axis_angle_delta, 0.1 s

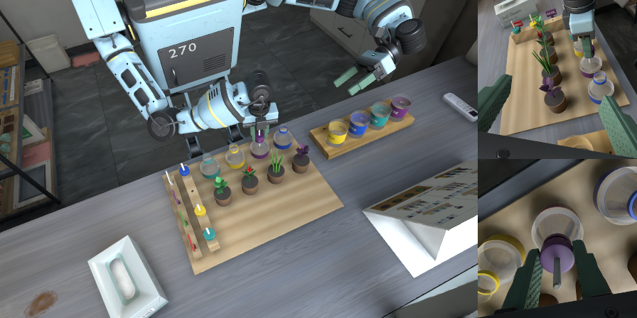R 395 83 101, 0 0 -100, 27 96 0, 32. L 472 325 272, 0 -89 -46, -86 24 -45, 90. Base. Camera 960 -186 841, -56 18 -81, 40 91 -7

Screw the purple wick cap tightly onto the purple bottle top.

right position: 0.0 0.0 -0.3; rotation: 0.00 0.00 -1.00 26.7; gripper: 2.8
left position: 0.0 0.0 0.0
base: 0.0 0.0 0.0
